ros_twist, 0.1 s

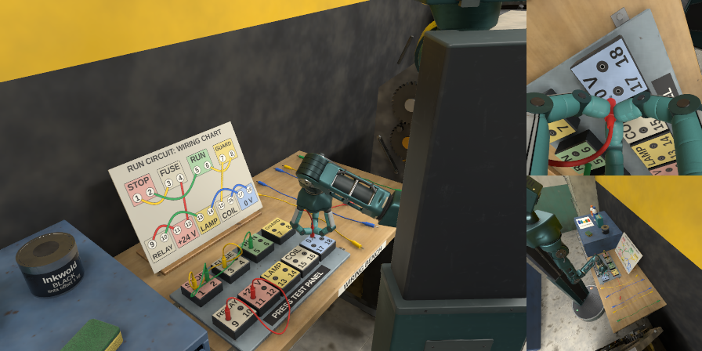R 237 211 79, 0 1 -100, -98 19 0, 7, tips 0 -14 136, 7 4 134, -12 7 135. Base. Camera -655 310 757, 87 3 -48, 1 -100 -4

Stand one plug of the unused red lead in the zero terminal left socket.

twist: {linear: {x: -0.015, y: -0.007, z: 0.001}, angular: {x: 0.00, y: 0.00, z: 0.00}}
gripper: {position: 0.000}
thumb: {thumb_x: 0.000, thumb_y: 0.000, thumb_z: 0.000}
index: {index_x: 0.000, index_y: 0.000, index_z: 0.000}
middle: {middle_x: 0.000, middle_y: 0.000, middle_z: 0.000}
cmd_vel: {linear: {x: 0.000, y: 0.000}, angular: {z: 0.00}}
